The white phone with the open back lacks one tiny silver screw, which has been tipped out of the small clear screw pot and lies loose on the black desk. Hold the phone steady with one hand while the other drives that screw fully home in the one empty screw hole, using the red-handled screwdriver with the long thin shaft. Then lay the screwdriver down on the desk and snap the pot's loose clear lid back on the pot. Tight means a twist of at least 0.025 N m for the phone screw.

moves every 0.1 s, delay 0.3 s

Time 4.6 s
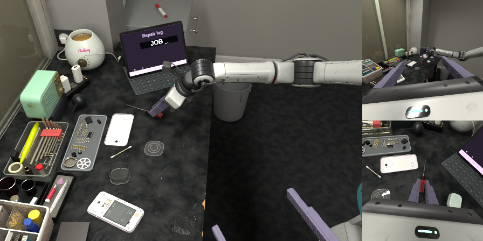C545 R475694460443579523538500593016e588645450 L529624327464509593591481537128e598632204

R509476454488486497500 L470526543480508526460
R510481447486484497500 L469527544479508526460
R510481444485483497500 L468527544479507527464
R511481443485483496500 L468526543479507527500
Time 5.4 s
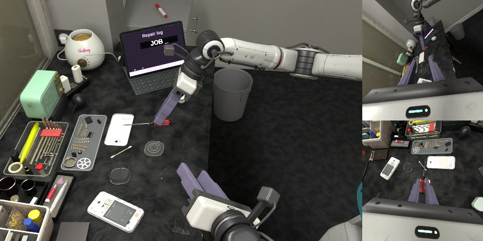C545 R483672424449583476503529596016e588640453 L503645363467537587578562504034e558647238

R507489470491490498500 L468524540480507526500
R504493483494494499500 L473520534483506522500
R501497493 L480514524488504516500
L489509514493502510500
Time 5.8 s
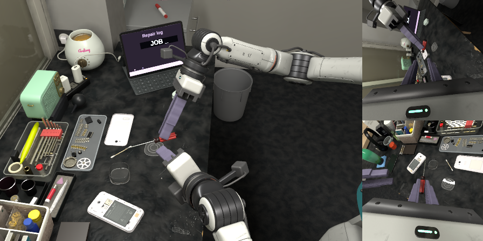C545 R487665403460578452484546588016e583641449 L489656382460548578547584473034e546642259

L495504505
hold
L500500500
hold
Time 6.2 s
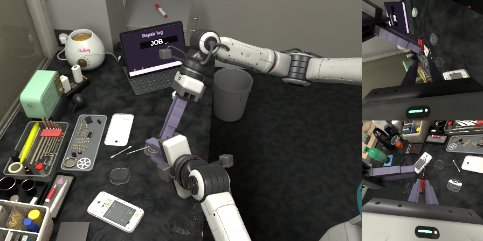C545 R488663400463577448481549585016e581641448 L481661391454551573526586456034e541637273

hold
L495507509
L490513517
L489515518
L491512514
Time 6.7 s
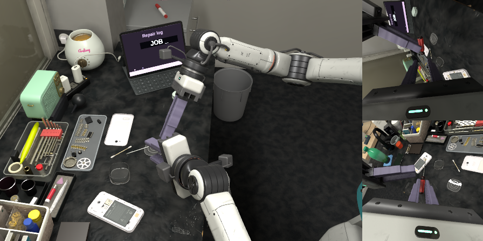C545 R488663400463577448481549585016e582641448 L481662391454551573527586457034e541637273

L495507508
R500500500
hold
hold
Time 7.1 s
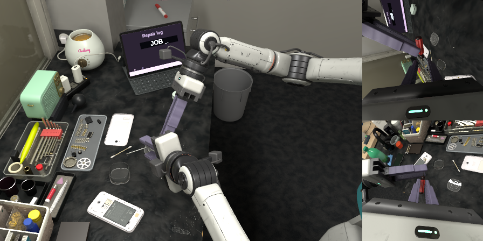C545 R488663400463577448481549585016e582641448 L476668399454551573527586457034e542637282

L500500500500500500466
hold
hold
hold
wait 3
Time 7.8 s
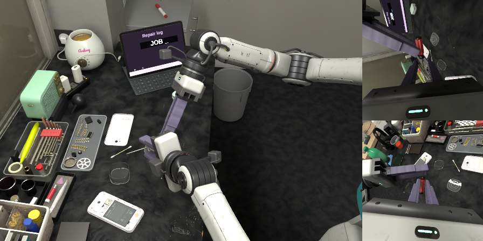C545 R488663400463577448481549585016e582641448 L476668399454551573527586457031e542637283

hold
R500501500500500500512
hold
hold
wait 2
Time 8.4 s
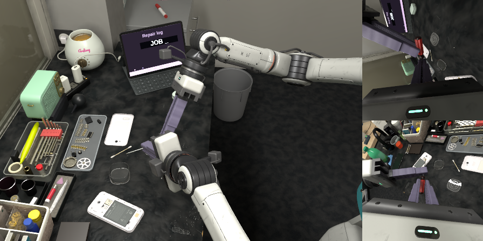C545 R488663400463577448481549585016e582641448 L476668399454551573526586457002e542637283

hold
R500500499 L501502499500498496500
R500501499 L502505498502495490500
R501502499 L503508497503491485500
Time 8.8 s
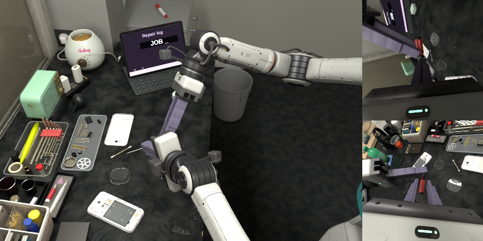C545 R488664400463577448481549585028e582641448 L476668399454551573526586457002e542637283

R501503498 L505511495504488480500
R501503498 L507510495505487477500
R501503498 L509511495505487476500
R501504499 L510510496505486476500
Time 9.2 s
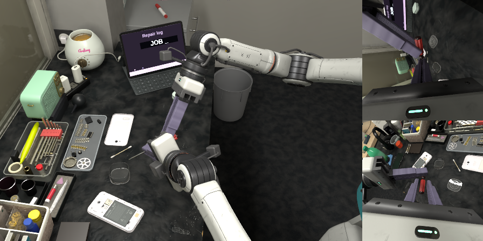C545 R488664400463577448481549585028e582641448 L477670398456556570546581463002e542638284

R501504499 L510509498505486477500
R501503498 L510507499504488479500
R501503498 L509506499503491483500
L507503499502494488500
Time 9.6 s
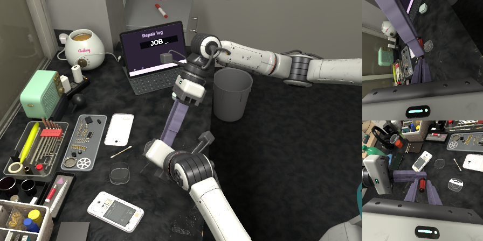C545 R489666399463577448481549585028e582642448 L481675396464565567578560483002e544639286

L503501499501497495500
L500500500
hold
hold
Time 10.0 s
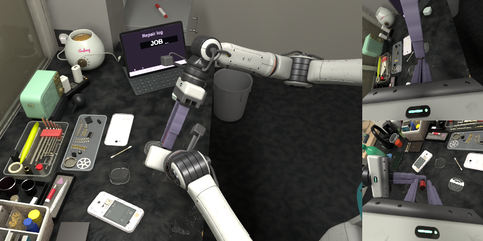C545 R489667399463577448481549585028e583643448 L485677396471570565591541496002e544640289

R500500500500500500472
R501500500
hold
hold
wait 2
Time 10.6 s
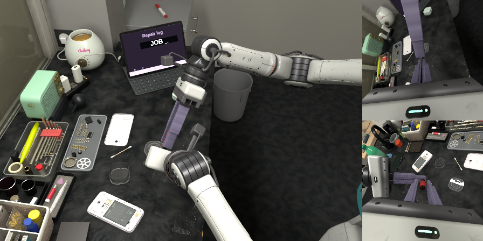C545 R489667399463577448481549585021e583643448 L485677396471570565591541496002e544640289

hold
hold
hold
hold
L500500500500500500528
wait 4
R500500500
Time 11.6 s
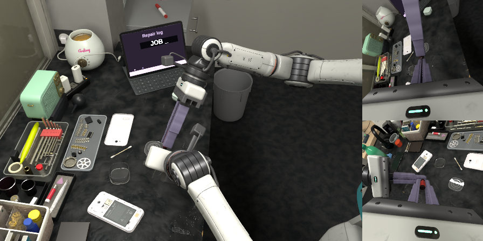C545 R489667399463577448481549585017e583643448 L485677396471570565591541496011e544640289

R500499500503494502500 L501495494
R500498499508485505500 L504487483501500499500
R500497498513475508500 L500489470503498495500
R499496498518466511500 L490501460506496490500
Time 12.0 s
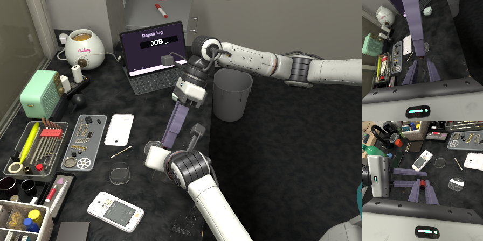C545 R489667399463577448480548585017e583643448 L485677395471570565591541496030e544640289

R499496498521461513500 L481513456509495486500
R499495498521459514500 L476520455510495484500
R498495499521458514500 L475521456510495484500
R497495500521458514500e483486490 L475521459510494485500
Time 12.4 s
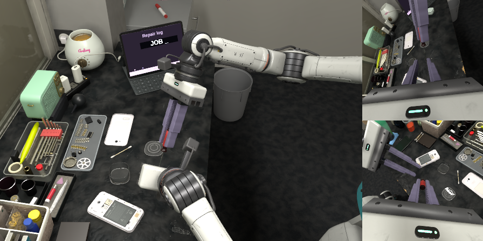C545 R489665398473584452439524575017e577638446 L482675381475568569595532503030e544642277

R497495499520458513500 L479518465508495488500
R498496498518456510500 L485513475506497491500
R498497498515454507500 L491507485503498495500
R498498498513454504500 L497503495501499498500
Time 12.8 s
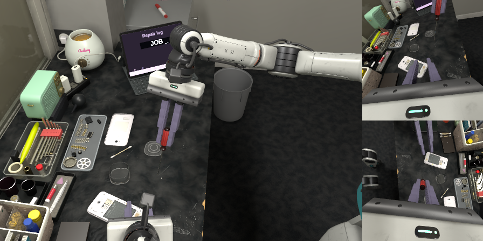C545 R488663397481592466404489524017e568630442 L472684362484561578599507514030e546645270

R499498497513453503500 L499501499
R498497497512453502500
R497498498512453501500
R497499499512453502500
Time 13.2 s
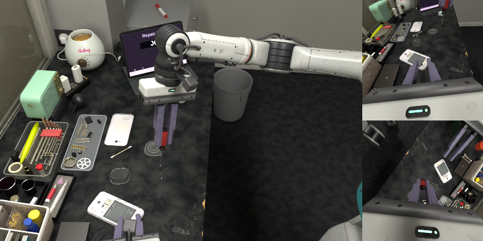C545 R487662396492597478414482453017e561622436 L469687356487558580599500516030e545644270

R497505499511458502500
R498516499508468501500
R498523500505480501500
R499524500e501514498
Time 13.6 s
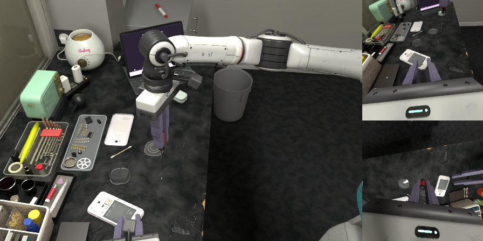C545 R486662396500600493467494406017e554614428 L468687356487559580599500516030e545644270

R500517500
R500507500500500500500
R500501500
hold
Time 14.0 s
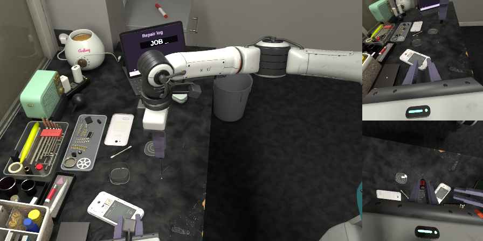C545 R486671395500600500492500400017e553616425 L468687356487559580599500516030e545644270

hold
R499503500 L500500500500500500470
R498506501
R499506501
R500504500
